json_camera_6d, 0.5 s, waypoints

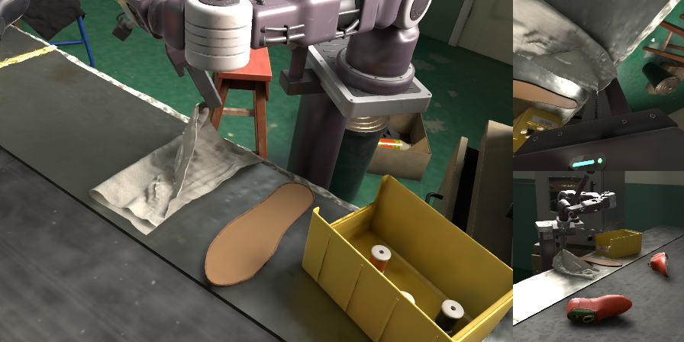R -76 -124 889, 33 66 67, -21 -65 74, 2. Camera 1380, 11 -76 -64
{"arm": {"position": [-0.076, -0.124, 0.889], "rotation": [-0.920, 0.384, 0.081, -0.205, -0.646, 0.735], "gripper": 0.002}}

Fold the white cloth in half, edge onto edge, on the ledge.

{"arm": {"position": [-0.027, -0.080, 0.904], "rotation": [-0.916, 0.392, 0.086, -0.206, -0.643, 0.737], "gripper": 0.001}}
